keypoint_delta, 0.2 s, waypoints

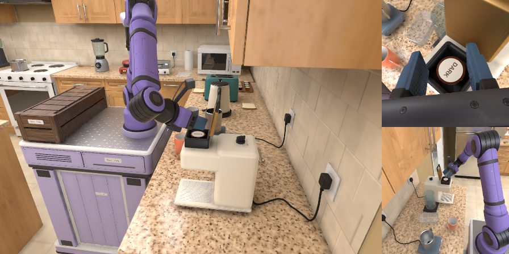R 17 304 681, 70 47 53, 61 -2 -79, 52. Camera 619, 0 43 90, 100 0 0

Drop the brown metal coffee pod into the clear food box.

R500501501500500499500500499
